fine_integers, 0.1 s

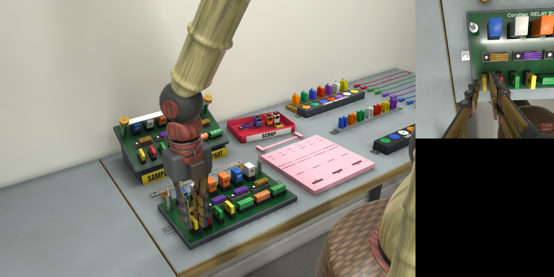R 425 218 56, 0 -1 -100, -3 -100 1, 21. Base. Camera -160 514 589, 77 -45 -46, -53 -84 -6
42490,21801,5649,31336,-486,-61,2058,0,0,0

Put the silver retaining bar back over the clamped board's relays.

42616,21907,6266,31335,-485,-91,2060,11,-6,-1
